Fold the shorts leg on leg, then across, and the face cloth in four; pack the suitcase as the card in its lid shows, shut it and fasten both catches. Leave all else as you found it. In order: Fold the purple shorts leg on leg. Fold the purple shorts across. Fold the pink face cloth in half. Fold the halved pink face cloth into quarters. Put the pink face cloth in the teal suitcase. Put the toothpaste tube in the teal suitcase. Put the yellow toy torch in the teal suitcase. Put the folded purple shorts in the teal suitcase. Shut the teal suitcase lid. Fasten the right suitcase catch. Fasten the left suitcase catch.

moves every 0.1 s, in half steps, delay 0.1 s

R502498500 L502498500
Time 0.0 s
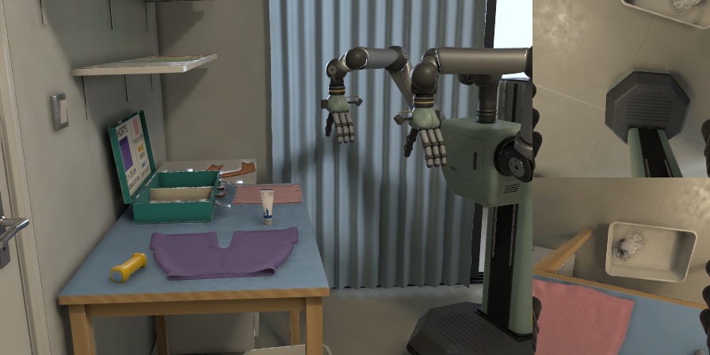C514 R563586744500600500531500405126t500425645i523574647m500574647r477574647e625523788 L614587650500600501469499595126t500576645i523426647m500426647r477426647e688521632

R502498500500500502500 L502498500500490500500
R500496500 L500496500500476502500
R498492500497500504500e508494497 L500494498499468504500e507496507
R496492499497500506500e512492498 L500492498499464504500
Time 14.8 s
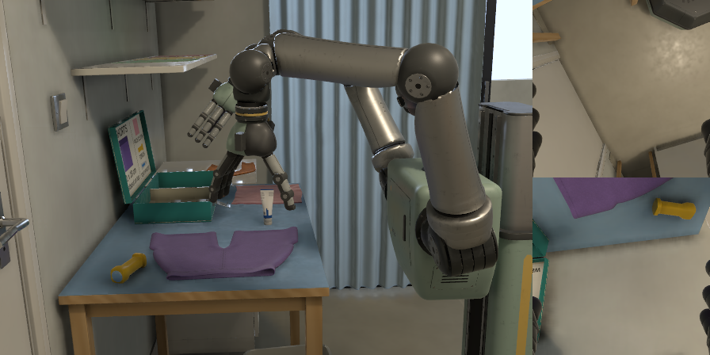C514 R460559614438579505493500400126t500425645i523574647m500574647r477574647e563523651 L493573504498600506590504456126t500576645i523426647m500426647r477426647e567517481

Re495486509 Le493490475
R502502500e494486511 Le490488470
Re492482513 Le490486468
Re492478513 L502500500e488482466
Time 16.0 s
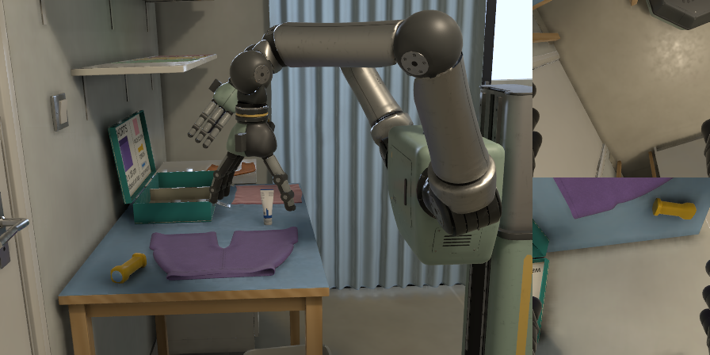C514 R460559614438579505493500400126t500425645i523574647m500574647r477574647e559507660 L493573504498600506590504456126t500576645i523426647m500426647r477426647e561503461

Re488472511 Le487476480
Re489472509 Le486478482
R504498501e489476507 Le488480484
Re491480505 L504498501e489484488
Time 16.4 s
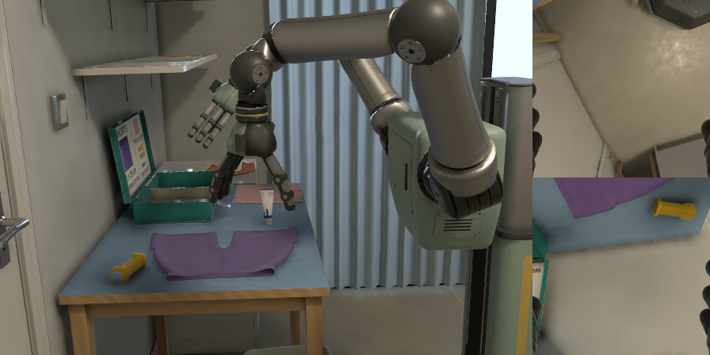C514 R460559614438579505493500400126t500425645i523574647m500574647r477574647e558502662 L493573504498600506590504456126t500576645i523426647m500426647r477426647e559500458

Re492486503 Le493488493
R502496500e492490501 Le495490495
Re494494501
hold
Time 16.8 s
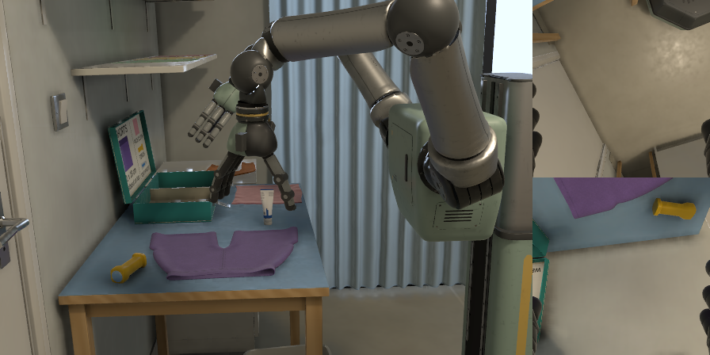C514 R460559614438579505493500400126t500425645i523574647m500574647r477574647e557499663 L493573504498600506590504456126t500576645i523426647m500426647r477426647e558497456

hold
R508502501498504500500 L503500506500508500500t500499500i500501500m500501500r500501500
R512504504496508497500t500501500i500499500m500499500r500499500e492506503 L502502512500514500500e486506500
R513508506496510497500t500504502i500498501m500498501r500498501e489508505 L502504514500518502500t500496502i500502501m500502501r500502501
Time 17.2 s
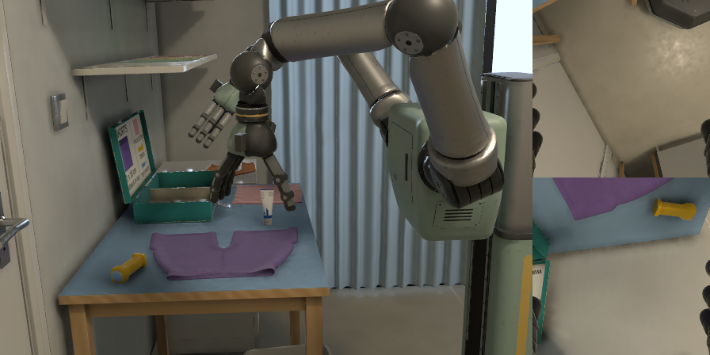C514 R461559614439579505491499400126t500425645i523574647m500574647r477574647e557499663 L493573505498600506588504452126t500575645i523427647m500427647r477427647e557496456

R513510506496510497500t500501500i500499500m500499500r500499500 L502506516500520502500t500499500i500501500m500501500r500501500
R517510506497512496500t500503501i500499500m500499500r500499500 L504508517500522500500t500496502i500502501m500502501r500502501
R517510506495512495500t500509503i500496502m500496502r500496502 L504506519500522500500t500500499i500500499m500500499r500500499
R518512504495512495500t500500499i500501500m500501500r500501500 L504506519500524502500t500498500i500501500m500501500r500501500e485504508
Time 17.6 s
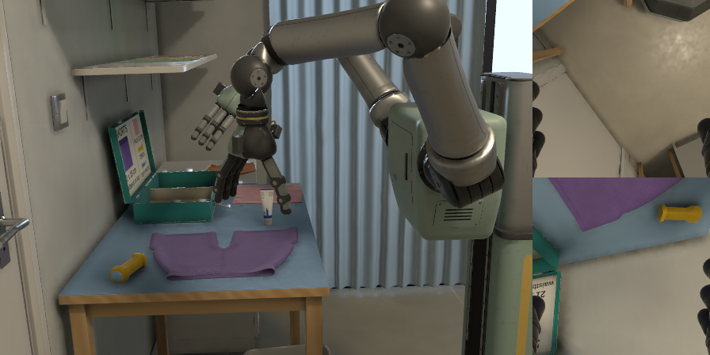C514 R463562616442581508483497402126t500428646i523572647m500572647r477572647e556499664 L493575509499600506580504440126t500572646i523428647m500428647r477428647e555497457

R519514507495514495500t500505502i500497501m500497501r500497501 L503508521498526502500t500491503i500505502m500505502r500505502
R519512507495514495500t500496498i500502499m500502499r500502499 L503510521498526500500t500501500i500499500m500499500r500499500
R521514509495514495500t500498499 L503510523500528500500t500496502i500503501m500503501r500503501
R523514509495516495500t500507502i500498501m500498501r500498501 L503508523500528502500t500504498i500498499m500498499r500498499e483506510
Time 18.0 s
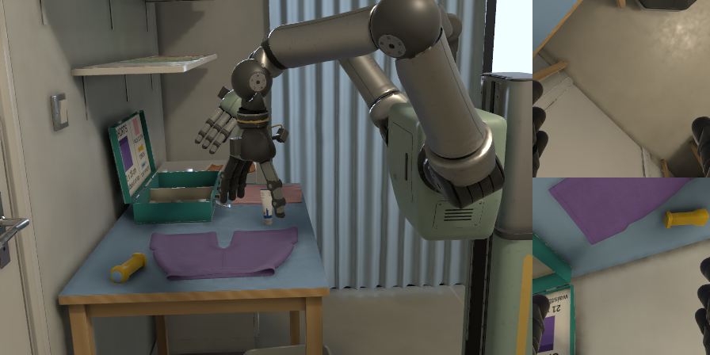C514 R468565617446583510471493404124t500429646i523571647m500571647r477571647e556500665 L494577514500600505564504424122t500569647i523430648m500430648r477430648e552497459

R523514507495516495500t500498499i500501499m500501499r500501499 L505508525500530502500t500501500i500499500m500499500r500499500e475510507
R521516507495516495500t500499498i500499499m500499499r500499499 L505512525498532502500t500489502i500505501m500505501r500505501e476508511
R521518509493518493500t500505501i500498501m500498501r500498501 L503512525498532502500t500501498i500501499m500501499r500501499e484502516
R523518509493518493500t500498498i500501499m500501499r500501499 L502512527500532500500t500500499i500500499m500500499r500500499e487498520
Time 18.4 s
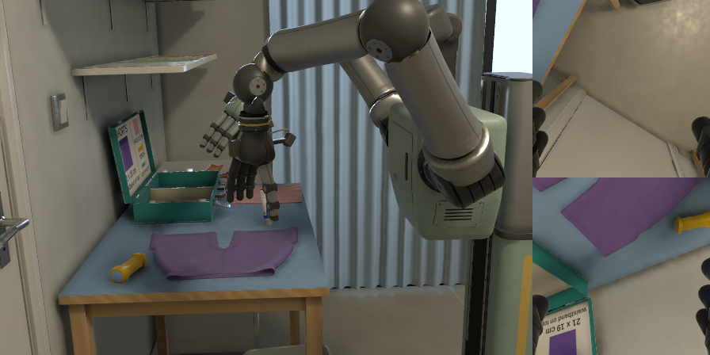C514 R472569619450586513459490409121t500431646i523570647m500570647r477570647e555501666 L494580519499600504545504411114t500565648i523433648m500433648r477433648e548498462

R525516509493518495500t500499499i500498499m500498499r500498499 L504510527500534500500t500492501i500504501m500504501r500504501e487496520
R525516509493518495500t500504501i500498500m500498500r500498500 L504512527498534502500t500502498i500500499m500500499r500500499
R525518509493518493500t500499499i500501499m500501499r500501499 L504512527498534502500t500496500i500502500m500502500r500502500
R525518509493518493500i500501500m500501500r500501500 L504512527500534502500t500505498i500498499m500498499r500498499
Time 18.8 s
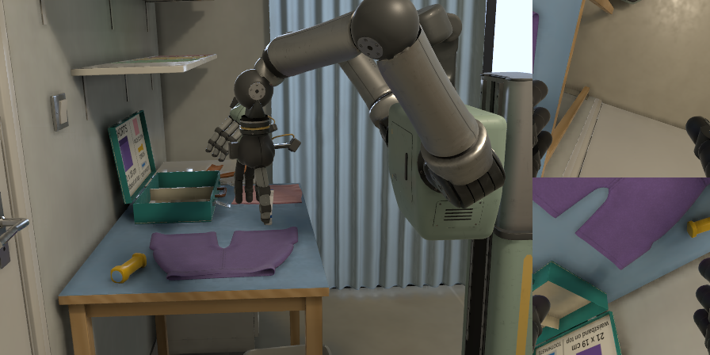C514 R477573621455588514448487415118t500433646i523569647m500569647r477569647e555502667 L495582524500600503524503403113t500565647i523434648m500434648r477434648e546497465

R525518509493520493500t500505501i500496501m500496501r500496501 L502512527500536502500t500501500i500499500m500499500r500499500
R525518509493520493500t500499499i500499500m500499500r500499500 L502512529500536502500t500495501i500503501m500503501r500503501
R525518509493518495500t500501500 L504512529498536502500t500501499i500499500m500499500r500499500
R525520509493518495500t500508502i500496501m500496501r500496501e501504506 L504514529498536502500t500497500i500501500m500501500r500501500e490496529
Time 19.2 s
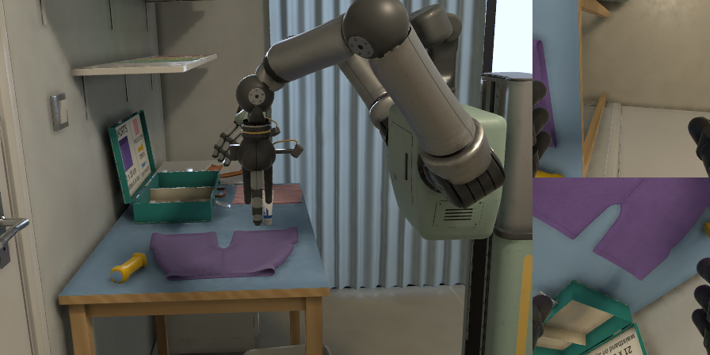C514 R482577623462591515436485425116t500433646i523567647m500567647r477567647e555503669 L495585530499600502497502400112t500564647i523434648m500434648r477434648e544497469

R527520510493520493500t500499500i500500499m500500499r500500499 L504514529500536500500t500503498i500498499m500498499r500499499e490496529
R527518508493520493500t500498500i500501500m500501500r500501500 L504512527500536500500t500502499r500498499
R527518508493520493500t500506501i500497501m500497501r500497501 L504512527498538502500t500494501i500503501m500503501r500503501
R525518509493520493500t500498499i500499500m500499500r500499500 L504512529498536502500t500501500i500500499m500500499r500500499
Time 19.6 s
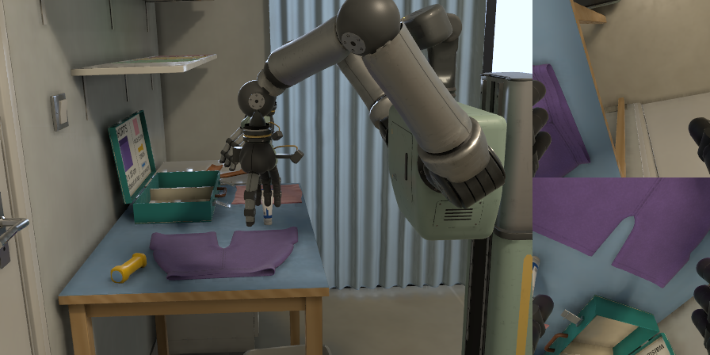C514 R487582625468594515425484436115t500434646i523567647m500567647r477567647e556505671 L495589537499600501469501405115t500565645i523433647m500433647r477433647e542496475

R525518511493520493500t500500499i500501500m500501500r500501500 L504512529500536502500t500501499i500503499m500503499r500503499
R525520509493520495500t500508501i500496501m500496501r500496501 L502514529500536502500t500495500i500502500m500502500r500502500
R525518507493518495500t500498499i500501499m500501499r500501499 L502514527500536502500t500502499i500501500m500501500r500501500
R525518509491518493500t500499499i500498499m500498499r500498499 L504512527500536502500t500501500i500501500m500501500r500502500
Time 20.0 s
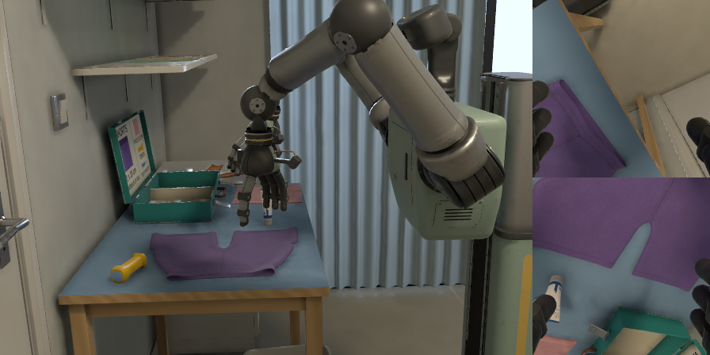C514 R493587628475596513415485450107t500439647i523564648m500564648r477564648e556508675 L496592544498600500442499419108t500562646i523436647m500436647r477436647e539496482

R525518509493518493500t500500499i500501499m500501499r500501499 L505512525498534502500t500495501i500505501m500505501r500505501e496496532
R525518509493518495500t500514501i500494501m500494501r500494501 L503512525498534502500t500501500i500499500m500499500r500499500e496496532
R525518507493518495500t500500499i500498500m500498500r500498500 L503512525500534500500t500495501i500502501m500502501r500502501e494500529
R523516507493518493500t500502500i500498500m500498500r500498500 L505512525500532500500t500502499i500500499m500500499r500500499
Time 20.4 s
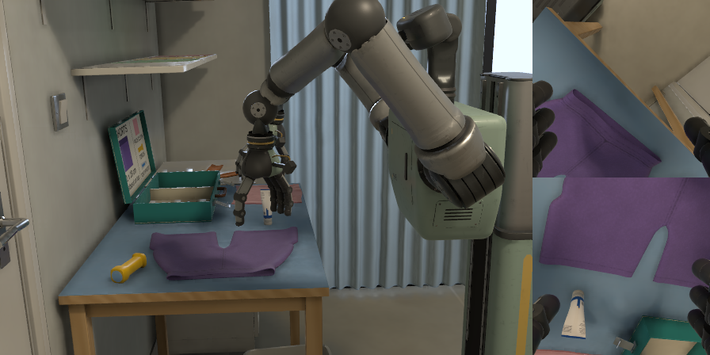C514 R497591630480597510409485462101t500443646i523562647m500562647r477562647e557511678 L496595549498600500425498434106t500562646i523438647m500438647r477438647e539495487

R521516507495518493500t500506501i500495501m500495501r500495501 L503510523500532502500t500497500i500501500m500501500r500501500
R523516507495516495500t500496499i500501499m500501499r500501499 L503510523500532502500t500488501i500506501m500506501r500506501
R523516507495516495500t500502500i500498500m500498500r500498500 L503510523500530502500t500501500i500501500m500501500r500501500
R521514507493516495500t500495498i500502499m500502499r500502499 L505510523498528502500t500500499m500501500r500501500
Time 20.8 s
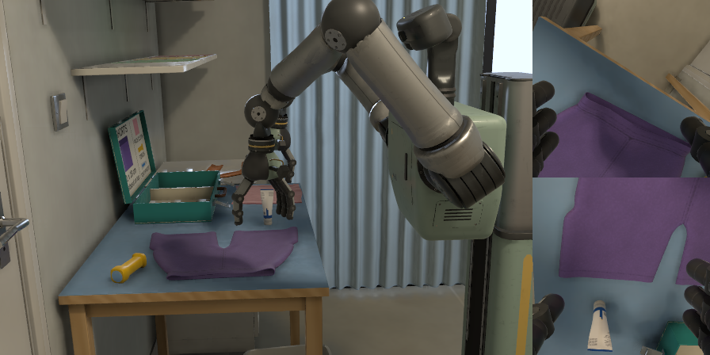C514 R503596632486599508404488476100t500442646i523560647m500560647r477560647e559515682 L497598555497600500410497457097t500556646i523441648m500441648r477442648e537496494

R519514507493514495500t500500499i500500499m500500499r500500499 L503510521498528502500t500505499i500498499m500498499r500498499
R519514507495514495500t500497499e507510511 L504510519500528500500t500501499m500499499r500499499
R520514505497514496500i500499500m500499500r500499500 L504508519500526500500t500494500i500503500m500503500r500503500
R518510504497514496500 L502508516500524502500t500500499i500499500m500499500r500499500
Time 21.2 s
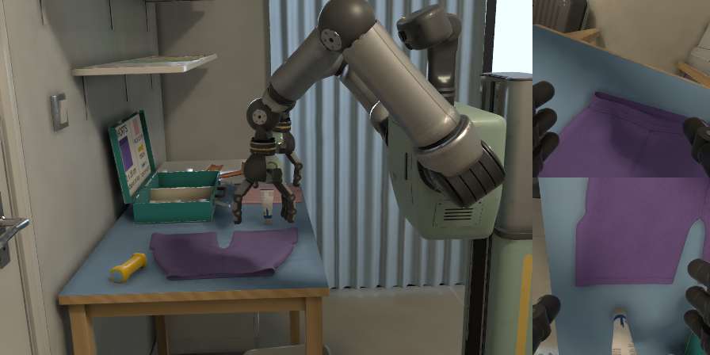C514 R506599633490599505401491486101t500440645i523560646m500560646r477560646e560518685 L497600560497600499404497474101t500559645i523440647m500440647r477441647e537496498

R517512506495512495500t500501500i500499500 L502508516500524502500i500501500m500501500r500501500
R516510504494510497500t500501500i500499500m500499500r500499500 L504506515500522502500i500501500
R516510504496510497500i500498500m500498500r500498500 L504506515500520502500i500501500
R514508504496510497500t500504500i500498500 L502506512500518500500t500499501e501500520
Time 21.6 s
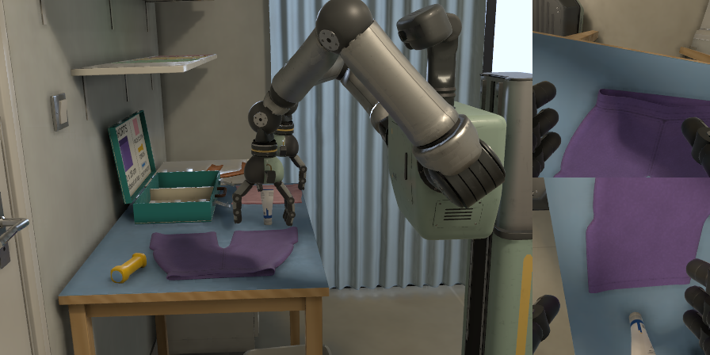C514 R509602635493600502400493495101t500440645i523559647m500559647r477559647e562521687 L497602563495600499401495491100t500559645i523441647m500442647r477442647e536496502

R512506502496510497500t500501500i500499500 L503504508500516500500t500493501i500502500m500502500r500503500
R508504501498506498500 L503502504t500499500i500499500m500499500r500499500
Rt500499500 Lt500502500i500501500m500501500r500499500
L500498498500500500500r500499500
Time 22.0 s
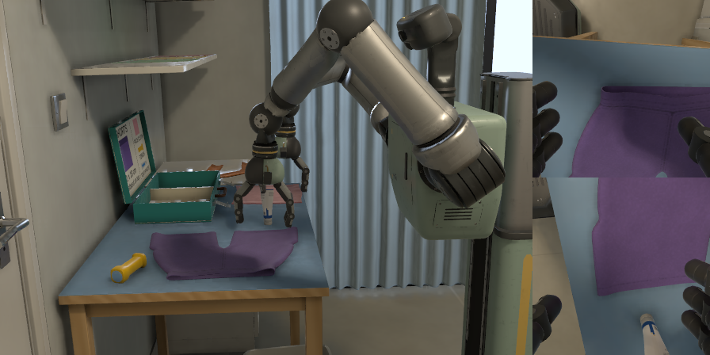C514 R511603636495600500400495501098t500442645i523558646m500558647r477558647e563524689 L497603566495600499400495500097t500556645i523441647m500442647r477443647e537496505

Lm500501500
L502498498
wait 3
R501496496 L501498496
hold
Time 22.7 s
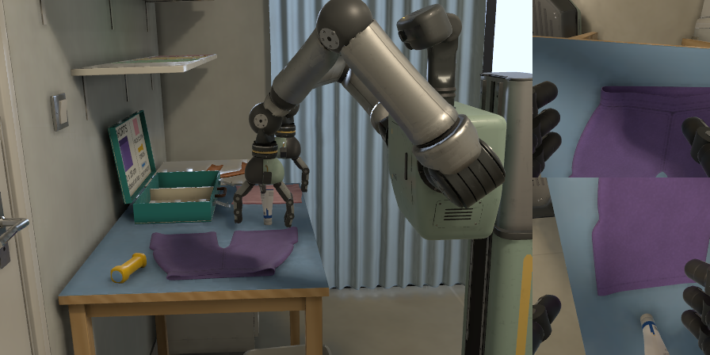C514 R511603635495600500400495500099t500441645i523558646m500558647r477558647e563523689 L497603566495600499400495500099t500559645i523442647m500443647r477442647e537496505

hold
hold
R506504501i500499500 L503504504500502500500t500497500i500503500m500502500r500503500
R507508505t500507501i500496501m500496501r500496501 L505510509t500493500m500503500
R507512509t500501500i500498500m500499500r500499500 L506514513500502500500t500499500i500501500m500501500r500500499
